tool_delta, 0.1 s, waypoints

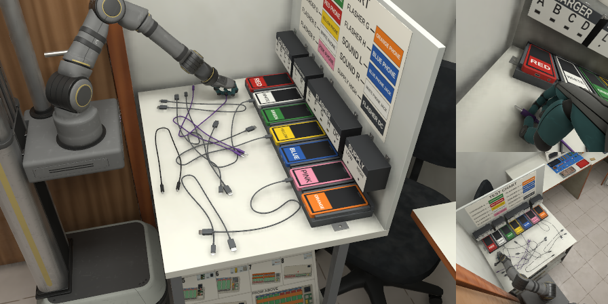R -17 960 1437, 3 95 32, 100 0 -9, 0, tips 15 29 90, 16 46 91, 5 36 57. Base. Camera 1760, -1 65 76, 100 1 0

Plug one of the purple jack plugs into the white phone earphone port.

R519500448500500500500t500502499i500498499m500501499 B500500500
